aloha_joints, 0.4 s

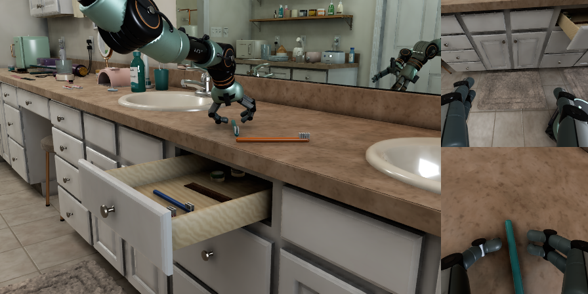R joints 37 30 40 29 -47 61, 672 -566 174, 55 -16 -82, 1 -98 19, 36, tips 0 -27 129, 12 26 130, -12 26 131. L joints -15 38 95 82 -46 21, 473 307 160, 56 -54 -63, -74 -67 -8, 126, tips 0 75 145, 12 -74 147, -12 -74 147. Torso joints 773. Camera -545 -671 407, 96 12 -25, 12 -99 0
[-0.259, 0.659, 1.667, 1.430, -0.802, 0.360, 1.00, 0.000, 0.075, 0.145, 0.012, -0.074, 0.147, -0.012, -0.074, 0.147, 0.648, 0.525, 0.697, 0.512, -0.823, 1.059, 0.29, 0.000, -0.027, 0.129, 0.012, 0.026, 0.130, -0.012, 0.026, 0.131, 0.773]

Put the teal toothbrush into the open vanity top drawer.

[-0.258, 0.658, 1.666, 1.429, -0.803, 0.361, 1.00, 0.000, 0.075, 0.145, 0.012, -0.074, 0.147, -0.012, -0.074, 0.147, 0.671, 0.515, 0.629, 0.518, -0.778, 1.028, 0.29, 0.000, -0.027, 0.130, 0.012, 0.026, 0.130, -0.012, 0.026, 0.130, 0.773]
